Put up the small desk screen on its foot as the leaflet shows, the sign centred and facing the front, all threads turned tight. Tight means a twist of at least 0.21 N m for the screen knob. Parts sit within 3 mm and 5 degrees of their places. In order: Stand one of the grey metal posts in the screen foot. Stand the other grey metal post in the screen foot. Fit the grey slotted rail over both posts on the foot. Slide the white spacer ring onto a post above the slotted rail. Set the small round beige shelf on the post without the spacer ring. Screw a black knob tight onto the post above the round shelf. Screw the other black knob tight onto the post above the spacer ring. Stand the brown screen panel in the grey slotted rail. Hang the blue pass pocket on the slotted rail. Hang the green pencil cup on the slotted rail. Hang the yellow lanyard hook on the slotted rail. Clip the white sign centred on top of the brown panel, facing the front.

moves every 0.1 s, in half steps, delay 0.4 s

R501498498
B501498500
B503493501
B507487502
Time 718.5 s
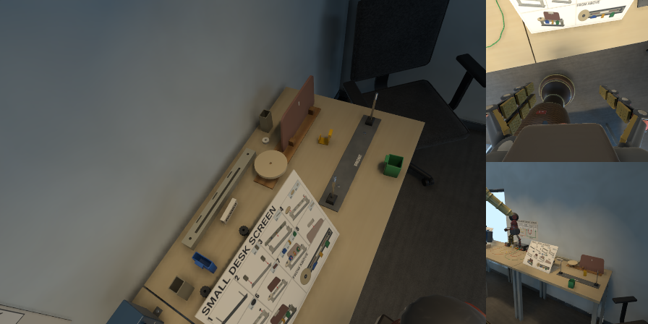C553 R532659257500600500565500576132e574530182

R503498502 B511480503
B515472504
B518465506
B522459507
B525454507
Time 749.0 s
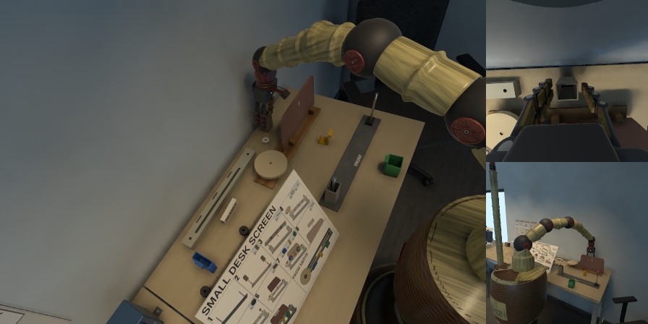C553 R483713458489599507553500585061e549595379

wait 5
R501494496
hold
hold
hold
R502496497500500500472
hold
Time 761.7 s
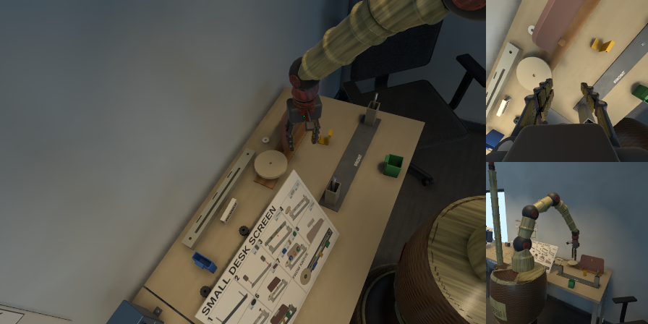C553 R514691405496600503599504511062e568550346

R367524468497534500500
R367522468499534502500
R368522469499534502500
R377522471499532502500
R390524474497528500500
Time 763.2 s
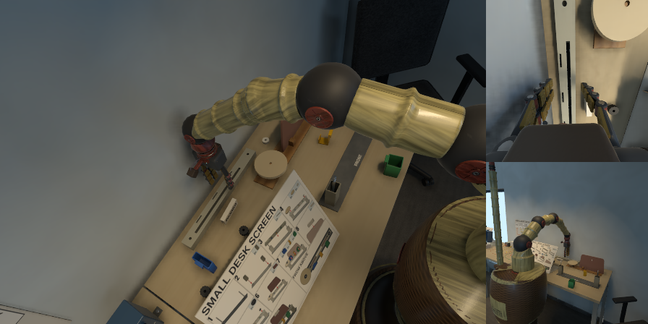C553 R442712386500600500586500448062e523589344

hold
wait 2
R506496502
R507496503
hold
hold
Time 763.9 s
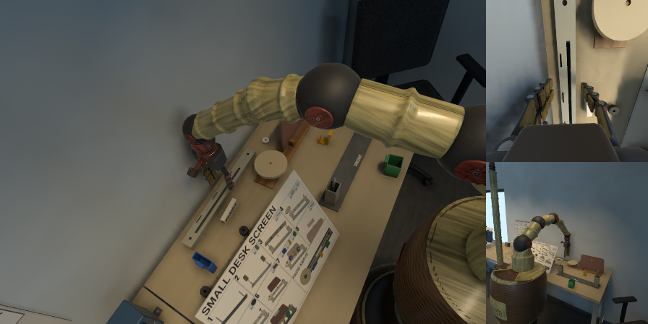C553 R441712386500600500586500448062e523589345

R503496500
hold
R503496500500500500494
R503510500
R502530497
R504546495500502500500
R502548497
R503540500
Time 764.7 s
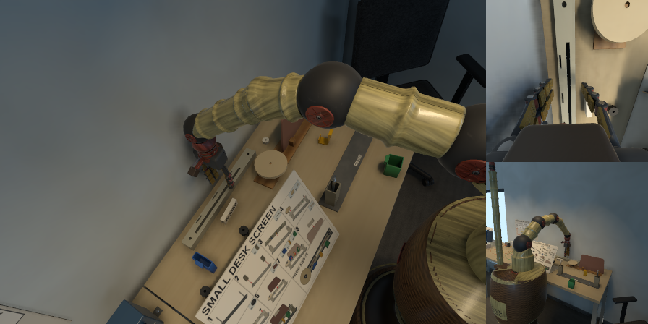C553 R442712387500600500586500448062e523589345

R504530501
R504514501
hold
R503496500
hold
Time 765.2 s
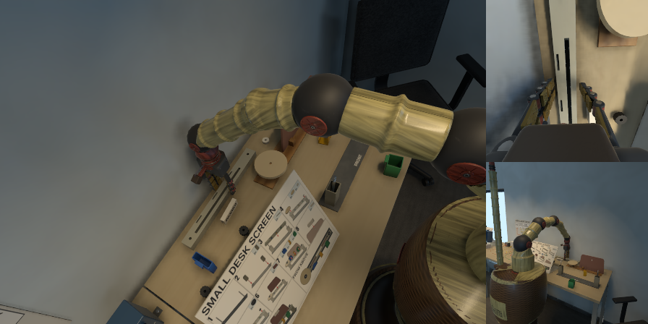C553 R442722386500600500585500447056e521596346

hold
R503496500500500500474
hold
hold
hold
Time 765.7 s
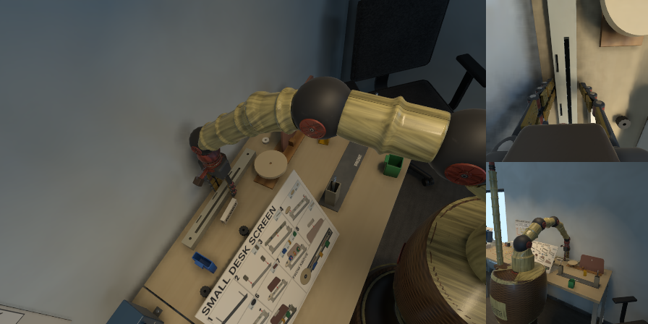C553 R442725386500600500585500448056e521597346

hold
hold
hold
hold
hold
hold
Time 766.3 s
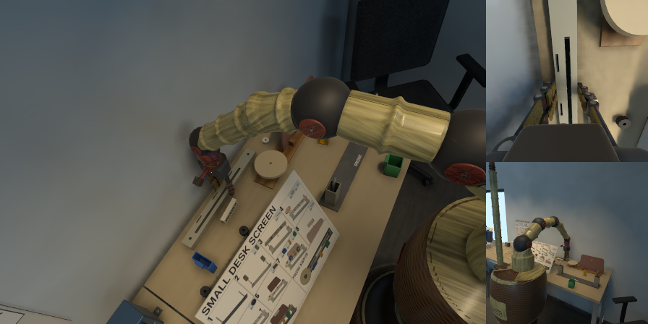C553 R442725386500600500585500448042e521597346

R503474500
R502446501
R500404503
R504376501
R503358500
R502354501
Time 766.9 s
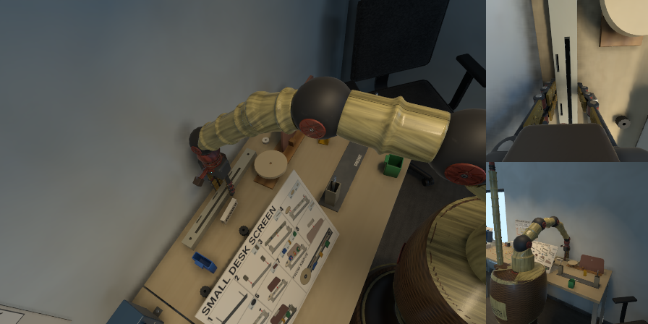C553 R442724386501600500585499447041e521596346

R499354502
R500354503
R502354501
R503352502
R507352501500498500500
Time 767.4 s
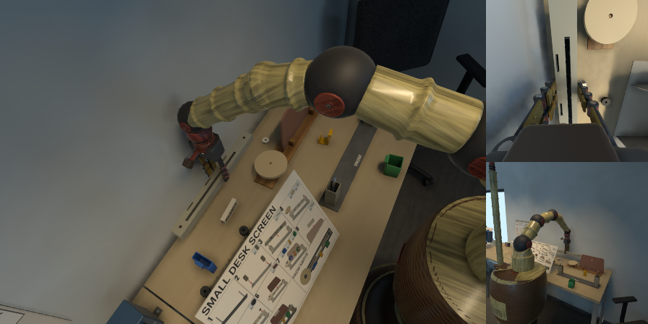C553 R442696386500600501585501448041e527579342

R516356500500492500500
R542368498500476500500
R574390497500458500500
R606432495497442500500
R625472495498432499500
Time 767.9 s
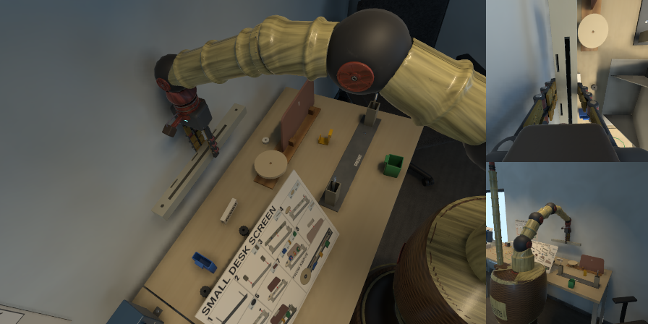C553 R443662386500600501585500448041e534565339

R633510494498428499500
R629522493498428499500
R629530493500428497500
R629528493500428497500
R627528494500428497500
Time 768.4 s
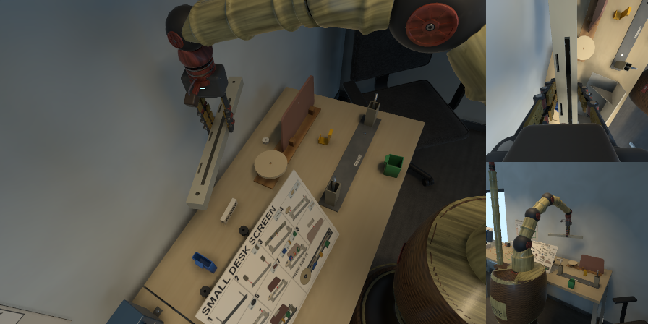C553 R462641385499600501599501486041e552547333

R625528497498428499500
R617528501498428499500
R612528505498428496500
R603528508500428497500
R599530510500428497500
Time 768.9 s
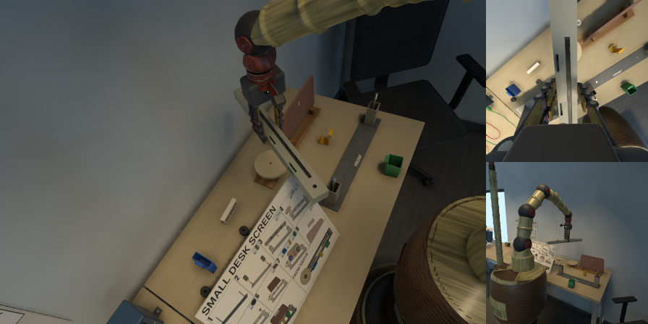C553 R494649384499600501587501549041e572536327

R596530515500428497500
R590530518500428497500
R582528522500428497500
R578528524501426498500
R574530526501426498500
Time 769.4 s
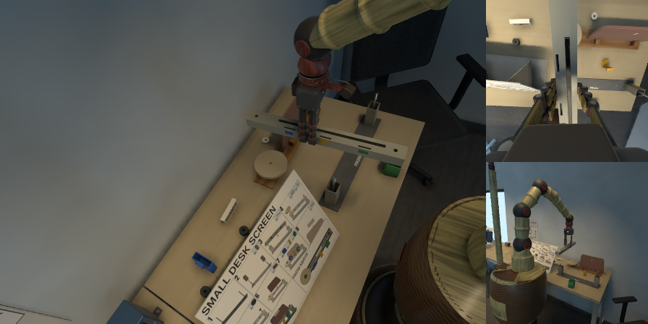C553 R518657385498600500545501589041e585532323

R574528526501428498500
R573528527501428498500
R573528527501428498500
R567528525501432498500
R559528522502440497500
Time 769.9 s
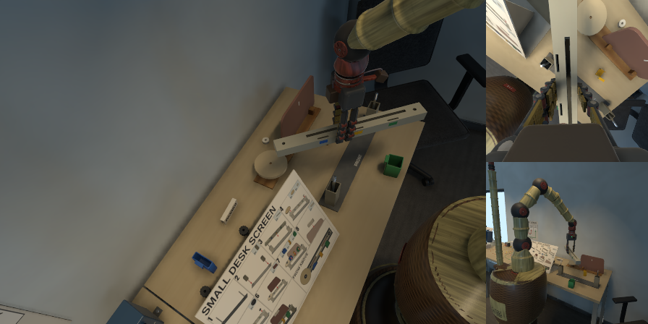C553 R541667391498600499474500597041e591532325

R544536515502456497500
R529544508501472498500
R516540502501486498500
R506524499
R501508496
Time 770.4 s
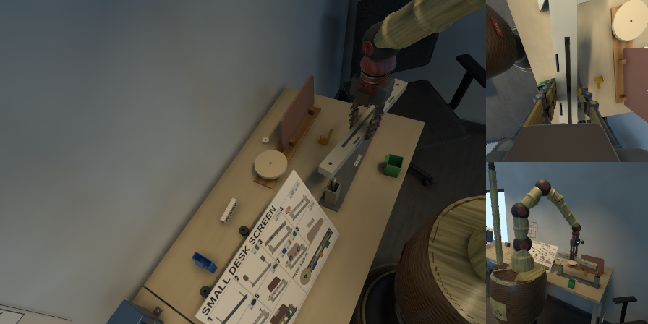C553 R558675399499600499423500564041e594534331

R500498497502500501500
hold
hold
hold
hold
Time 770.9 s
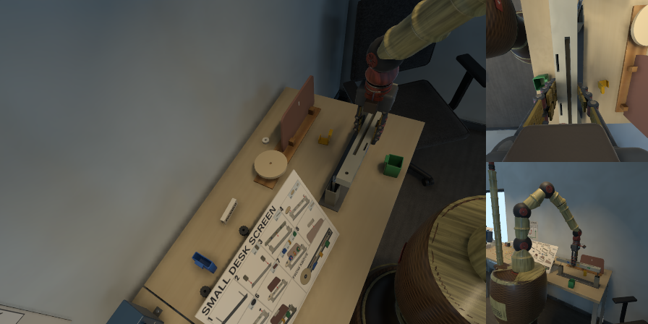C553 R562684400500600499415500553041e593538336

hold
R499494494
R498494493
hold
R500494497
hold
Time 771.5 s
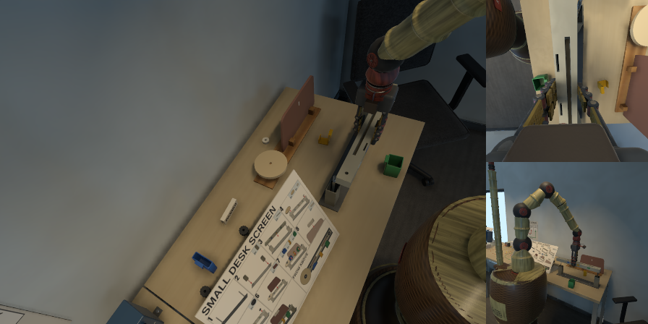C553 R562684400499600499415500553041e593538337

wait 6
R491494505501500498500
R480494512
R472494519
R472496519
R480498512
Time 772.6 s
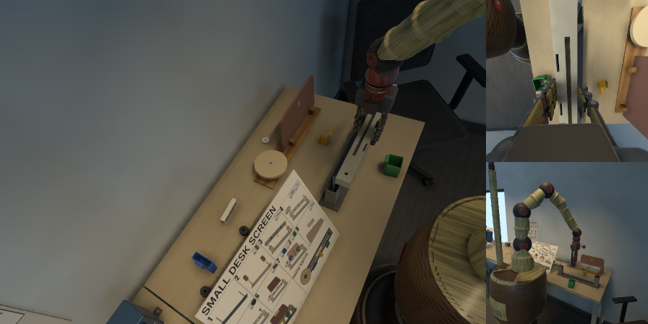C553 R562684400499600499415500553041e593538336

R488500506
R494498501
hold
hold
hold
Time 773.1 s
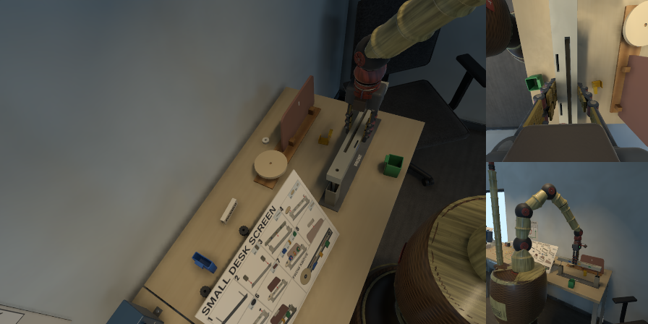C553 R556685404500600499415500553041e590540340

R502496497
R502502497501500498500
R501504496
R500506497
R498504499
R501506498
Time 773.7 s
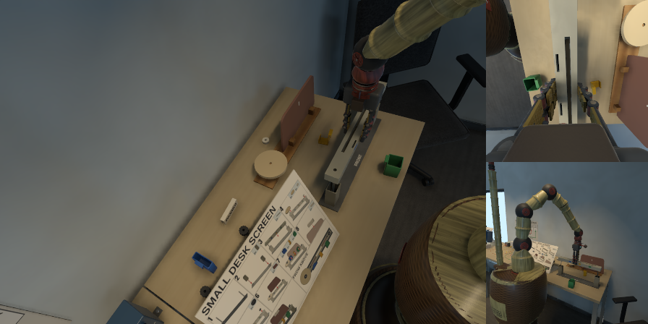C553 R555685404500600500415500553041e589540341

R501502498
hold
R500494497
hold
hold
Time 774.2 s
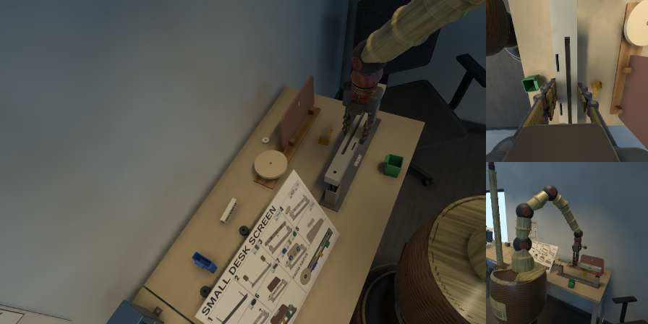C553 R555688404500600500415501553041e588541342

R500510497
R501524498
R500538497
R500538497
R501532496
R500520497
R500508497
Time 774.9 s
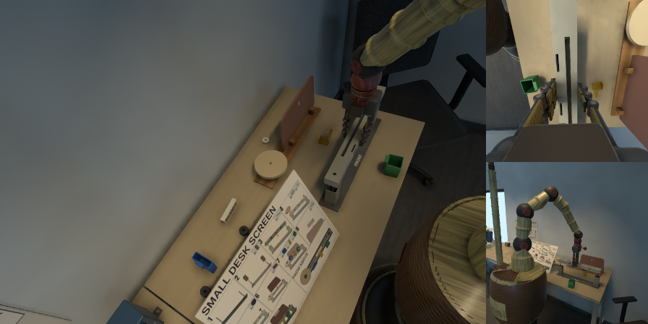C553 R555690404500600500415500553041e587543344

hold
hold
hold
R500496497
R500502497
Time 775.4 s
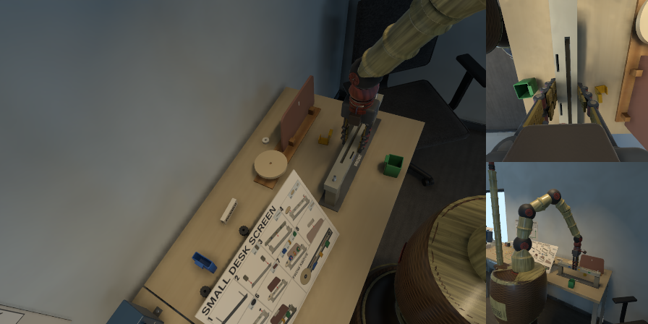C553 R555699404500600500415501553041e585547348

R500506497
R500508497
R500504497
R500494497
hold
hold
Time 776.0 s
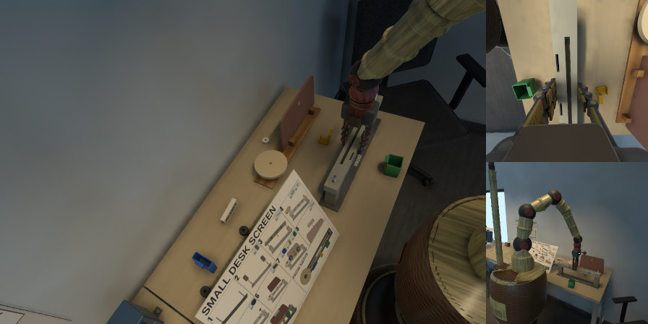C553 R555701404500600500415500553041e585548349

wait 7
R500494497500500500519
R500496497
hold
hold
hold
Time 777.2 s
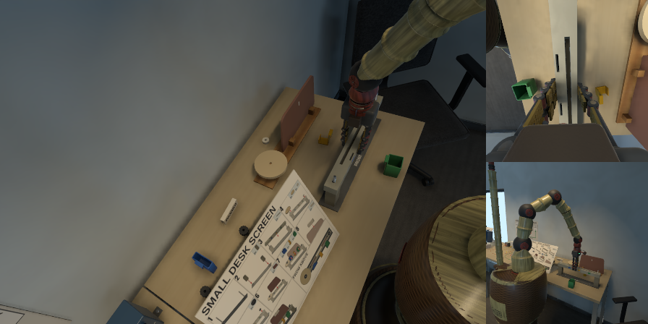C553 R555701404500600500415500553041e584548349

hold
R502498497
hold
hold
hold
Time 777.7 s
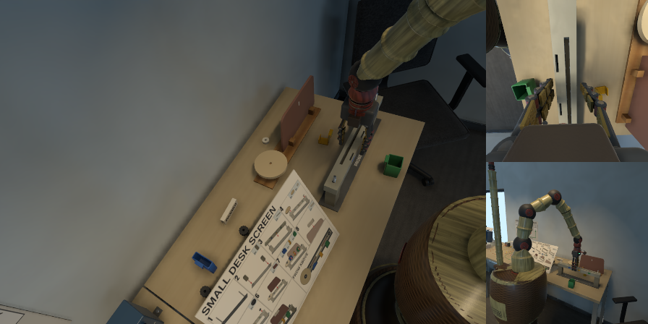C553 R555701404500600500415500553061e584548349

R502470497
R498442499500502500500
R480414509502520501500
R454408522500542500500
R419420540500572500500
R392444555500596500500
R380458560500610500500
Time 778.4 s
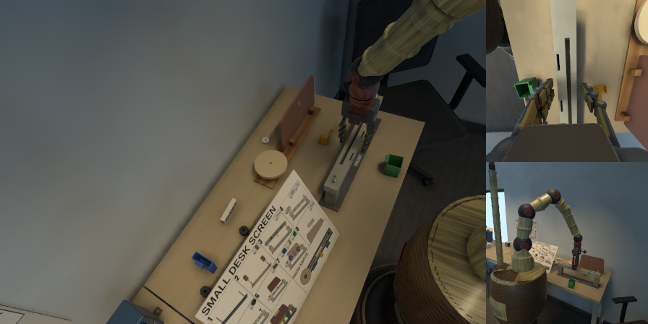C553 R555696405500600500415500553061e586545347

R377460561500612500500
R380458560500612503500
R381458559500612503500
R381458559502612501500
R379460559502612501500
